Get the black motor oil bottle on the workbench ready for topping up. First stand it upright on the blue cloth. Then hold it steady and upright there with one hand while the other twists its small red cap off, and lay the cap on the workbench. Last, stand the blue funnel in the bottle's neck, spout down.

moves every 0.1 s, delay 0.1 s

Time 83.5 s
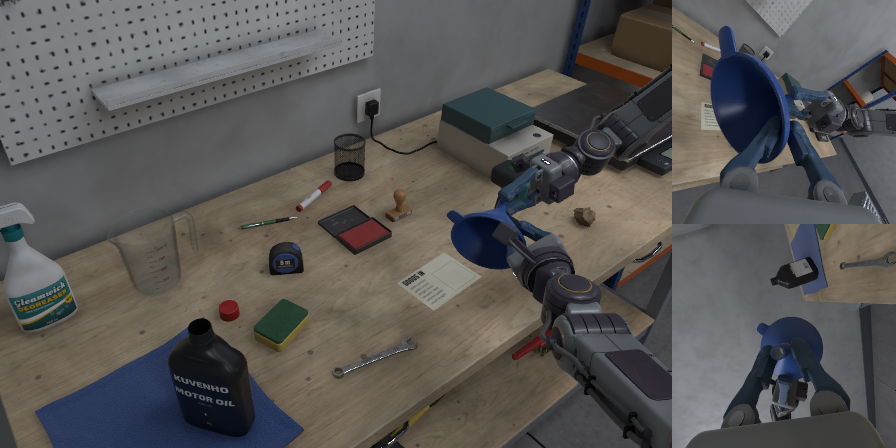C538 R568638441415523452521597509022e648580459 L569636422493516598585449515002e578609310

hold
hold
hold
hold
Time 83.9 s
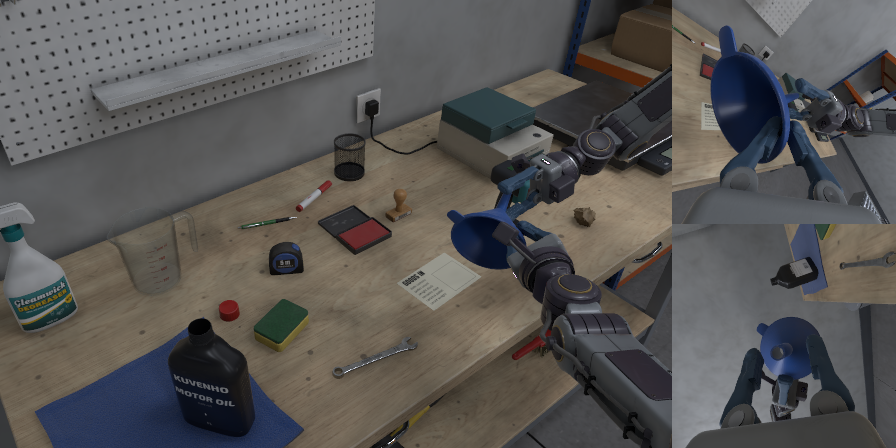C538 R568638441415523452521597509054e648580459 L569636422493516598585449515002e578609310

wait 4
R502500502
R505499505
R510497510
R517494517
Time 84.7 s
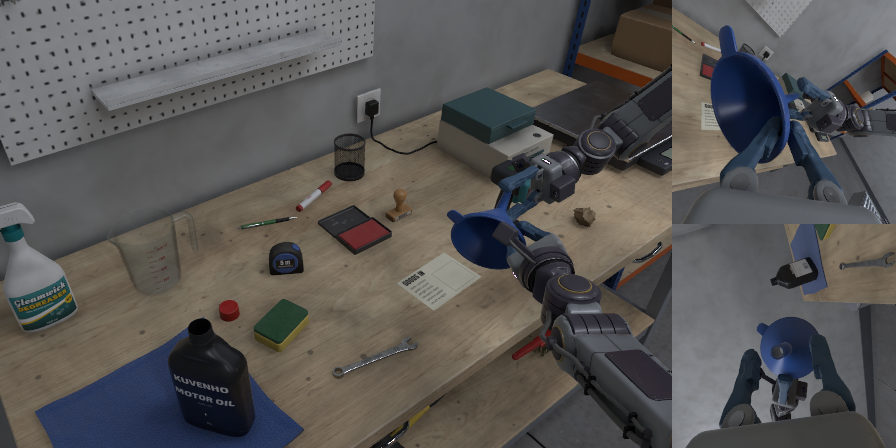C538 R569638442415523453521597509054e650580460 L569636422493516598585449515002e578609310

R524492525 L498500499
R532490532 L495499497499499502500
R534490534e526494509 L488497492497499504500
R531491531500500500500 L481495487494498508500
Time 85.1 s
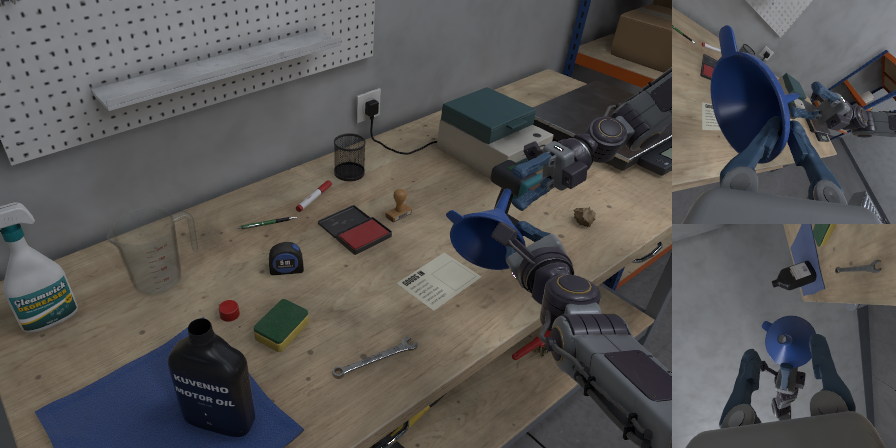C538 R578635451415523453521597509054e658577463 L568636421492517598585450515002e578608309

R524493524 L473494482490497512500
R517495517 L465492477485496517500
R510497510 L459491472479495523500
R505498505 L452489467473495528500
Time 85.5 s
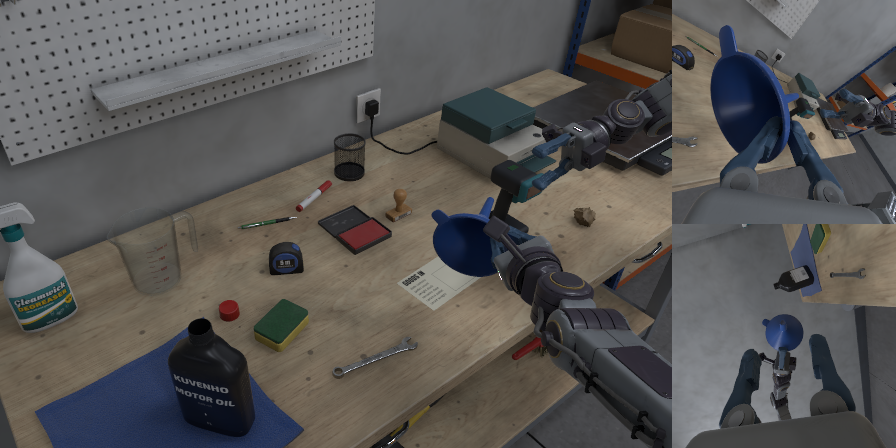C538 R586632459415523453521597509054e664577465 L558633415485527595591466524002e578598305

L449490464467497532500
L447489463463499533500
L447489462459502532500
L446488461457503530500
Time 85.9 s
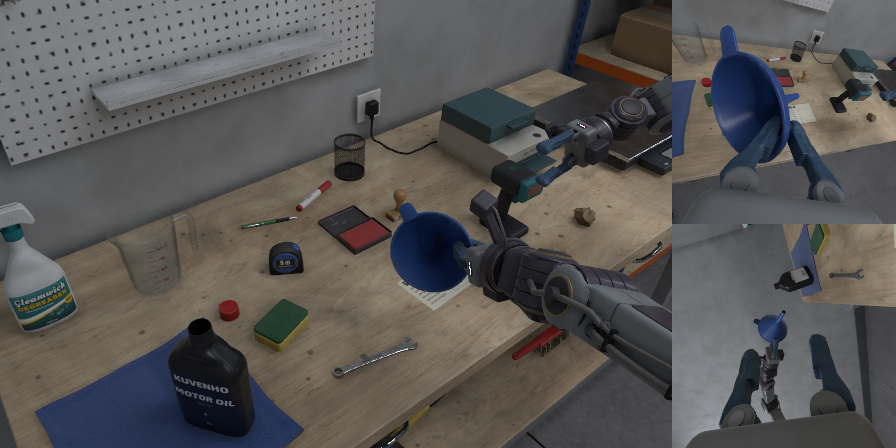C538 R587632460415523453521597509054e664577465 L540630402468552579595513530002e582582306

L446487460455505527500
L447487461455507524500
L450486462458508519500
L453487465463507515500
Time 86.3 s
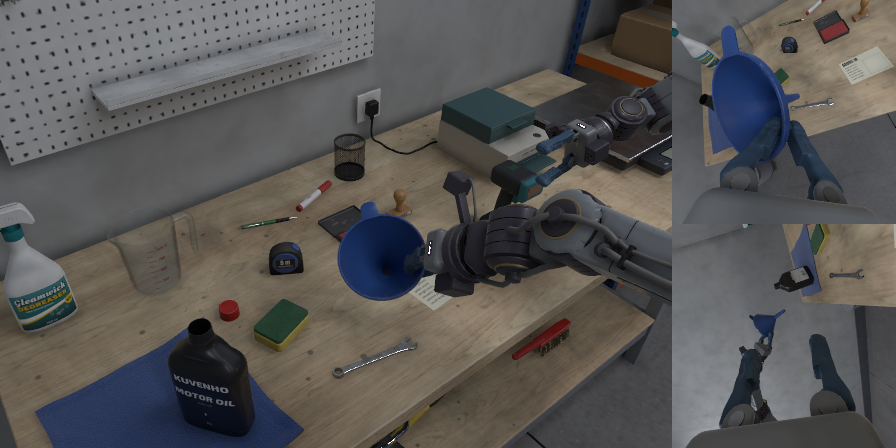C538 R587632460415523453521597509054e664577465 L521626388452574548585552505002e588573320

L459487469470506511500
L466489475477505508500
L474492482484504505500
L482494488489503503500
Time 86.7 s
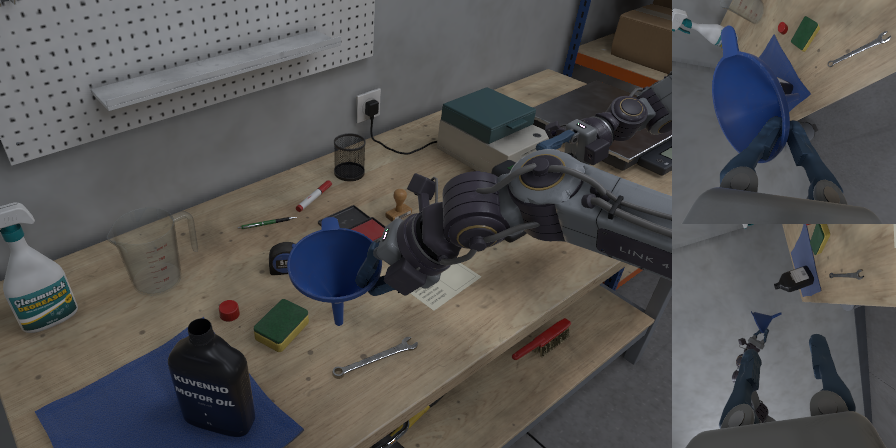C538 R587632460415523453521597509054e664577465 L507622377446580525578559479002e590580332

L489497494
L495499498497501501500
hold
hold
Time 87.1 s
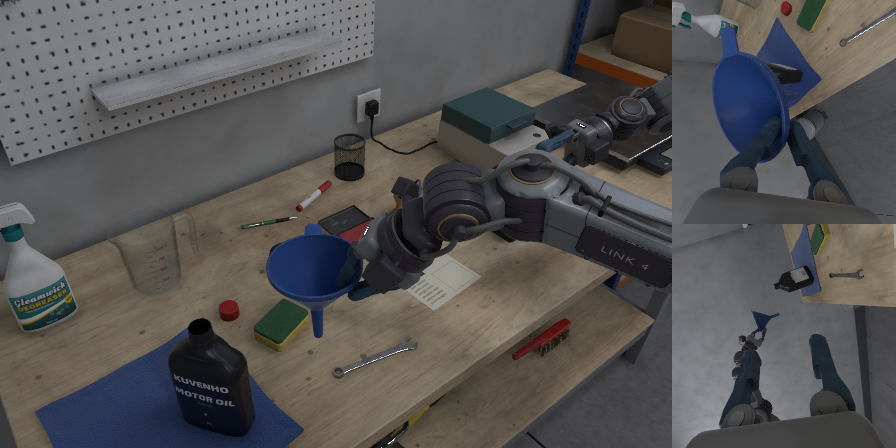C538 R587632460415523453521597509054e664577465 L504621375445581520576559473002e590584335

hold
B501500500
B508498502
B520494505
R498499501 B534490509
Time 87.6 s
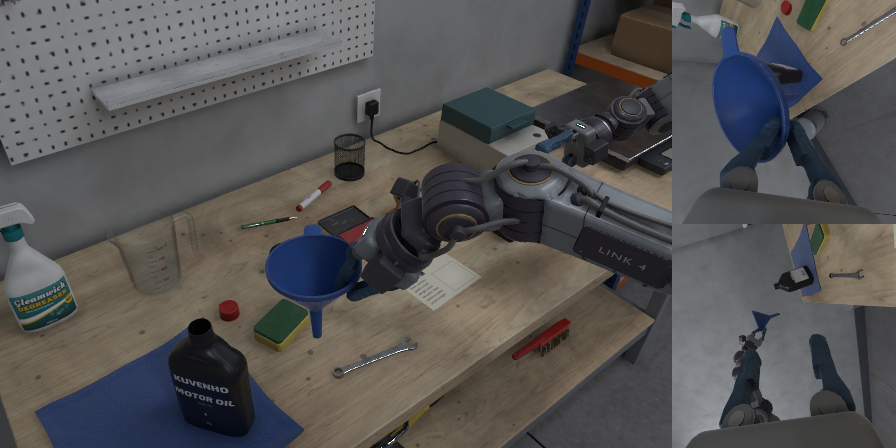C538 R585632460415523452521597509054e660577467 L502621375445581520576559473002e587584337

B545487512
B554485514
B558484514
B558484514
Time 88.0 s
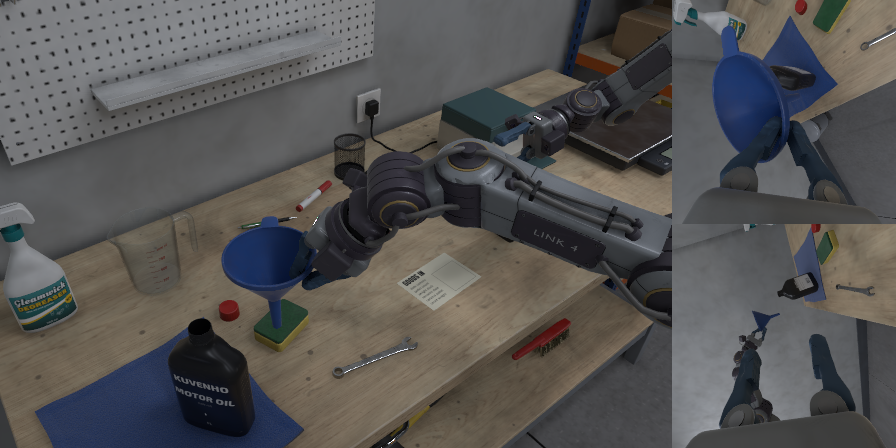C538 R564632469417523449521597509054e638577479 L484621381444581518577559476002e569584347

B554485514
B547487512
B536490509
B522494506
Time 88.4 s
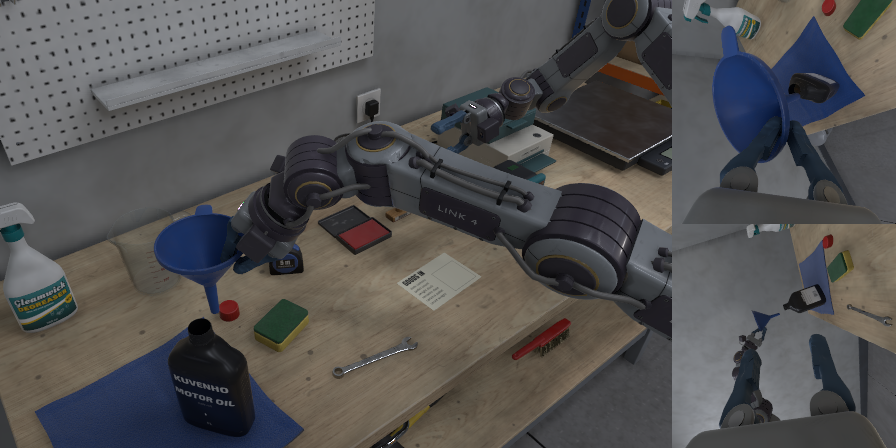C538 R541632478419523446520597510054e616577490 L464621388443581516578559479002e552584355

B509498503
hold
hold
hold
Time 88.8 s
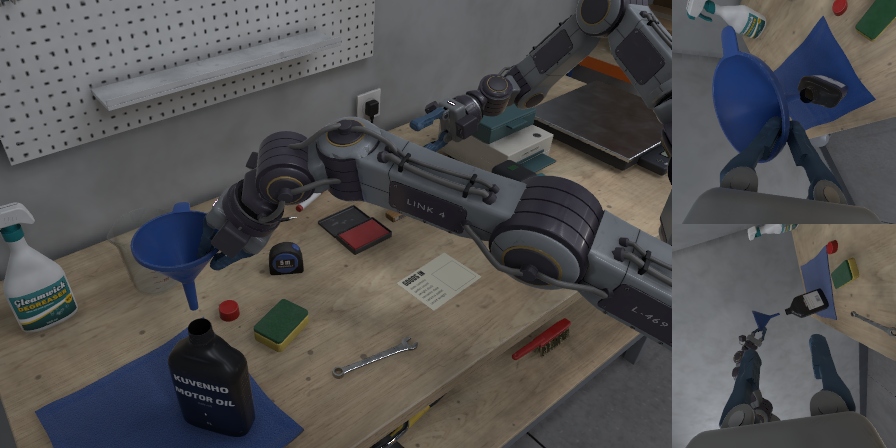C538 R537632479419523446520597510054e613577491 L461621388443581515578559479002e550584356

hold
L500501500
L500504499
L501508498
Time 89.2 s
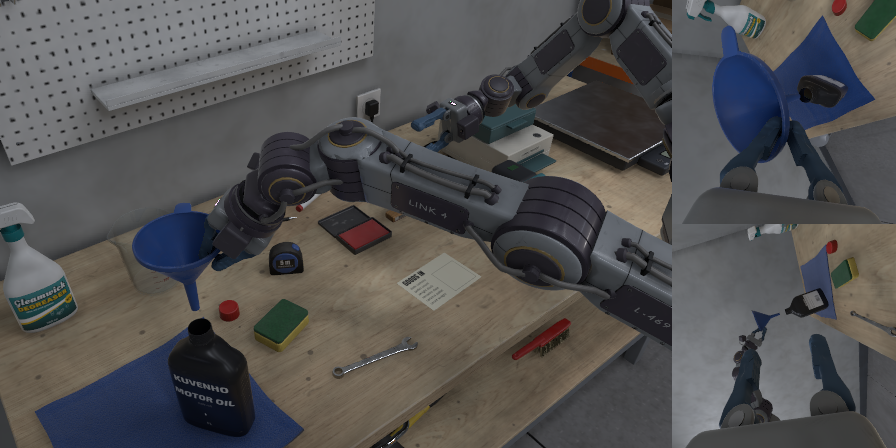C538 R537632479419523446520597510054e613577491 L461621388443581515578559479002e550584356

L501511498
L502512498
hold
hold
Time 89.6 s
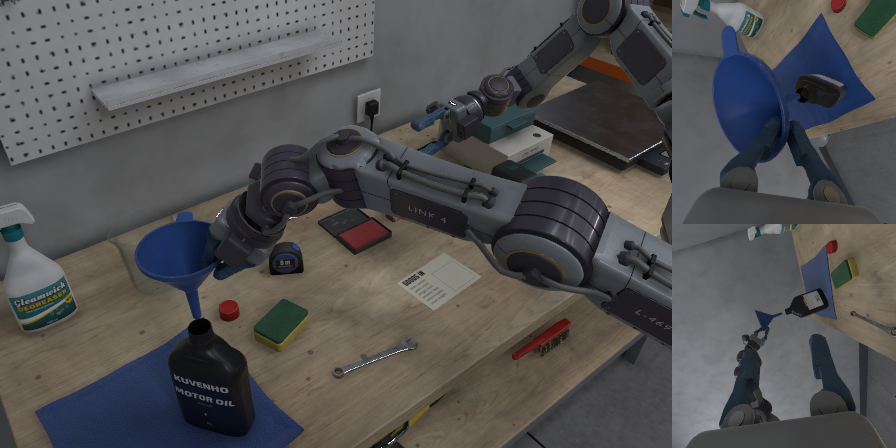C538 R537632479419523446520597510054e613577491 L462625387443581515578559479002e550583354

hold
hold
L501504500500500501500
L502508500
L502513500
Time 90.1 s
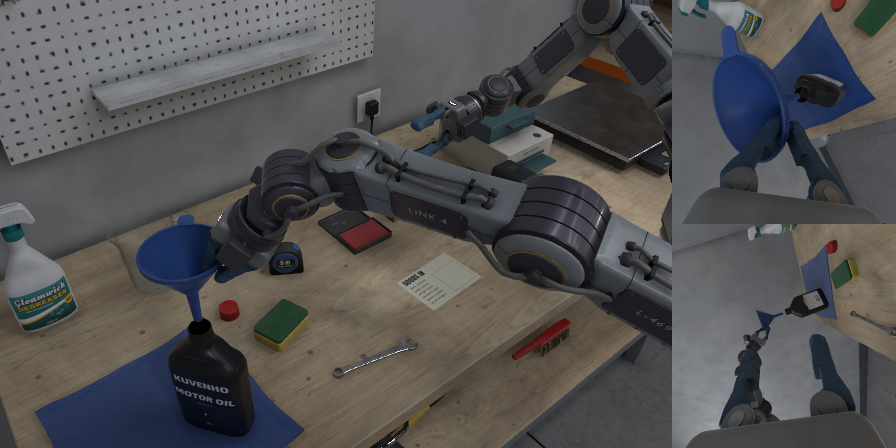C538 R537632479419523446520597510054e613577491 L462626387443580515578559479002e550582353

L501517500
L500521500
L500524500
L500525500
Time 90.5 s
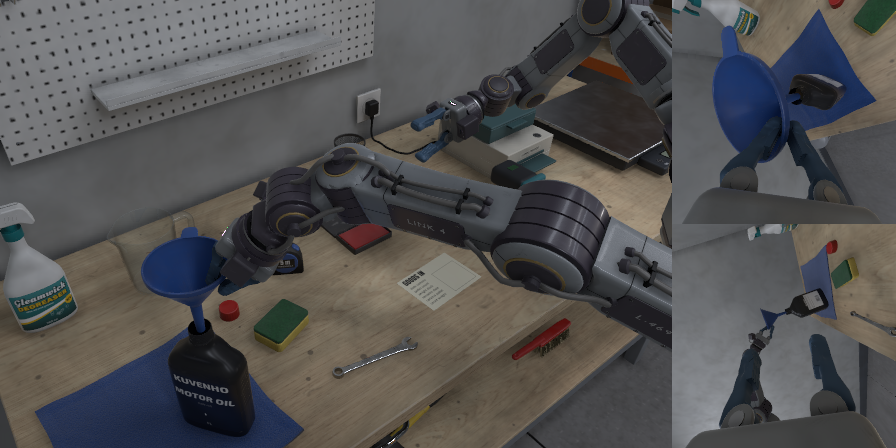C538 R537632479419523446520597510054e613577491 L462633387443580515578559479002e549583352

L500524500
L500521500
L500518500
L500514500
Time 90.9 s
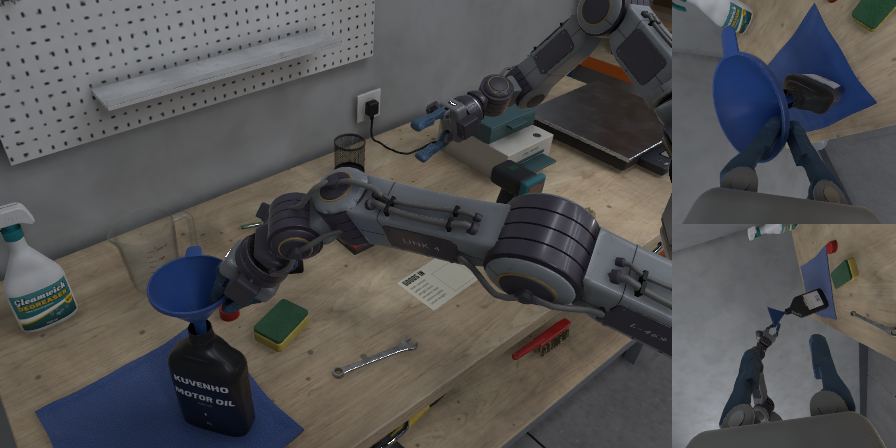C538 R537632479419523446520597510054e613577491 L462641387443580515578559479002e547586351

L500510500
L500507500
hold
hold
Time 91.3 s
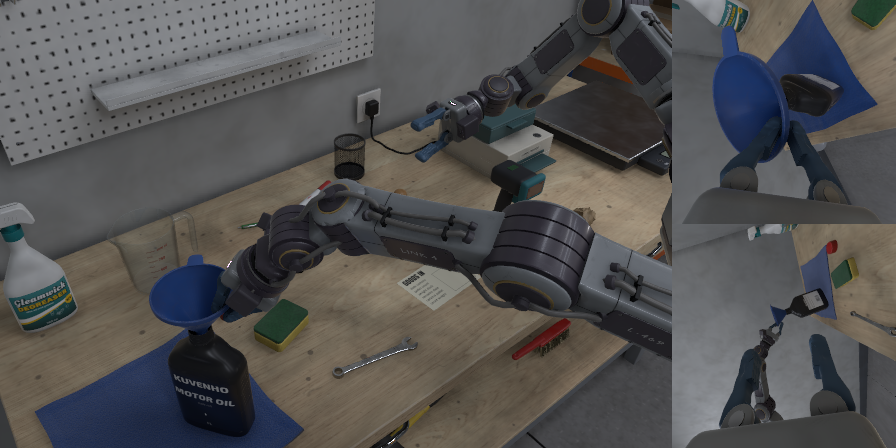C538 R537632479419523446520597510054e613577491 L462644387442580515578559479002e547588351

hold
L500500500500500500522
hold
hold
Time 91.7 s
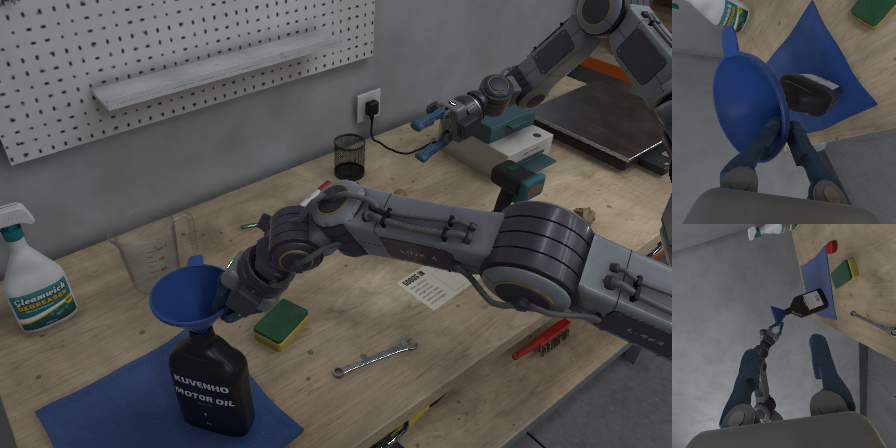C538 R537632479419523446520597510054e613577491 L462644387442580515578559479003e547588351

hold
hold
hold
hold
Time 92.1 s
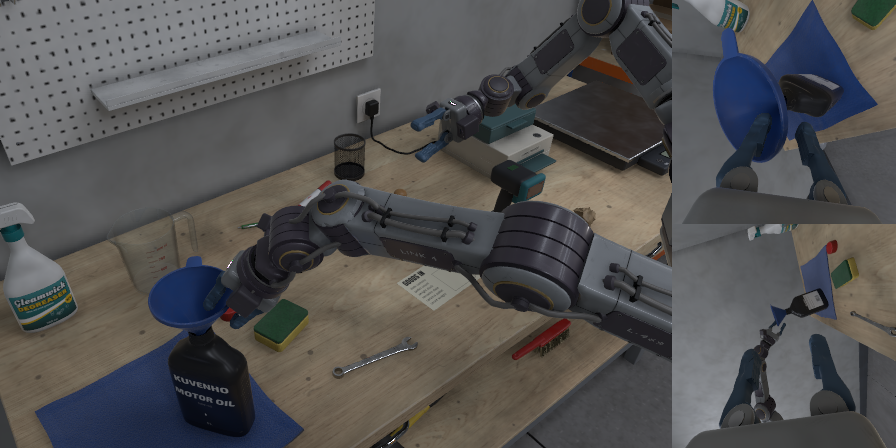C538 R537632479419523446520597510054e613577491 L462644387442580515578559479028e547588351

hold
L500499500
L502496499
L506491498
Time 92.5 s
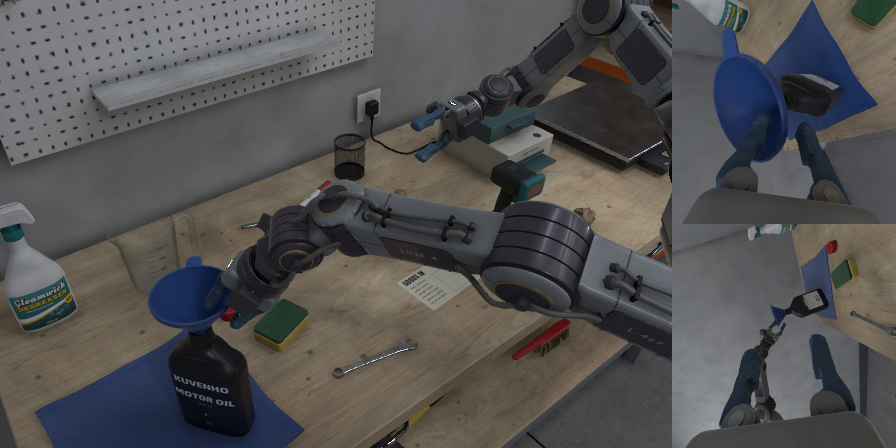C538 R537632479419523446520597510054e613577491 L462644387442580515578560479028e547587351

L511483497
L517474496500500500536
L522464494
L527458493
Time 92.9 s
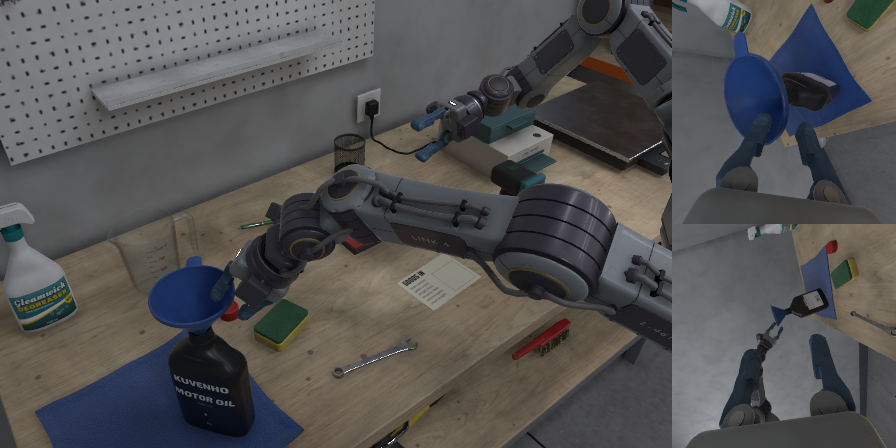C538 R537632479419523446520597510054e613577491 L467636386442580515577560480029e550577346

L526459492
L523464493
L517474495
L512483497
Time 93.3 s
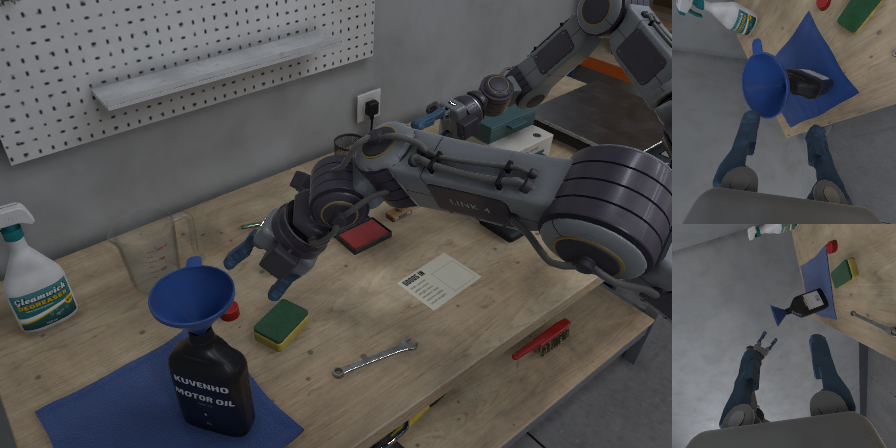C538 R537632479419523446520597510054e613577491 L476623384442580515577560480061e555566340

L506491499
hold
hold
L500500500
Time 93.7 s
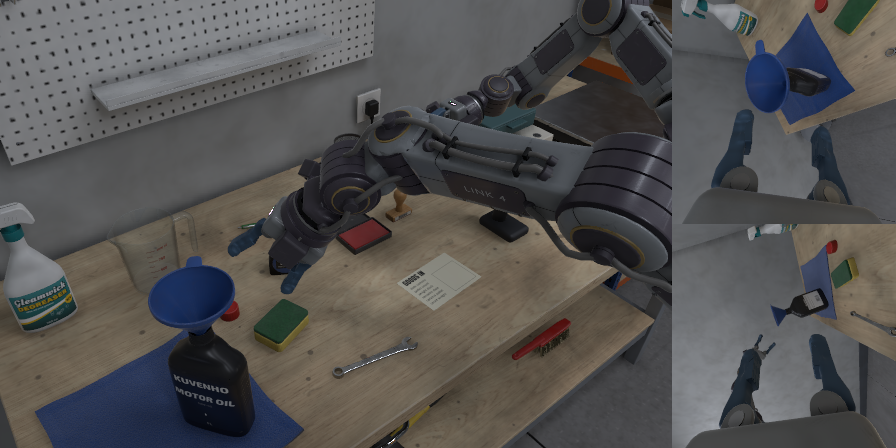C538 R537632479419523446520597510054e613577491 L477620383442580515578560480064e556564340

hold
hold
hold
hold
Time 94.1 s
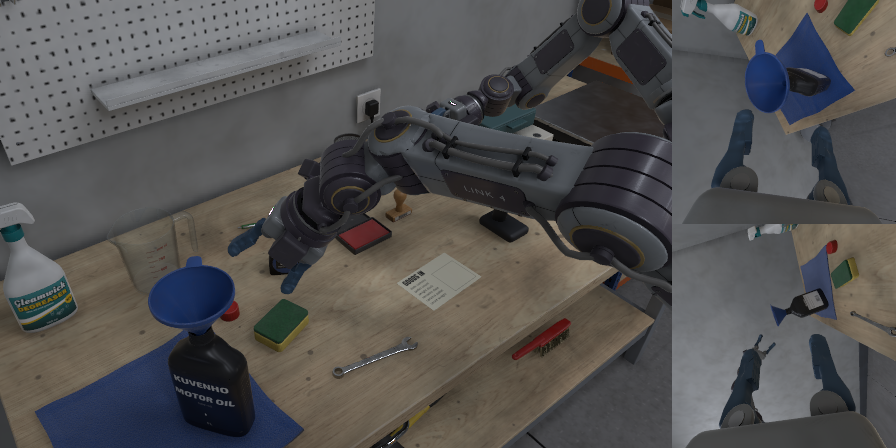C538 R537632479419523446520597510054e613577491 L477620383442580515578560480064e556564340

hold
hold
hold
hold
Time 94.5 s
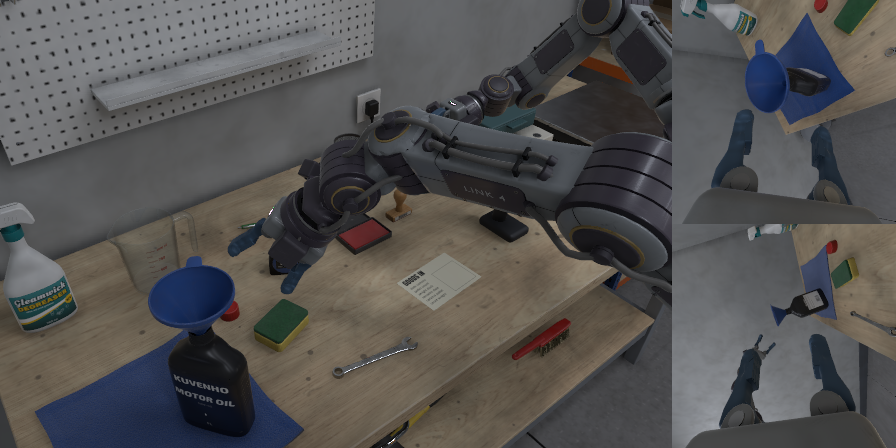C538 R537632479419523446520597510054e613577491 L477620383442580515578560480064e556564340

done
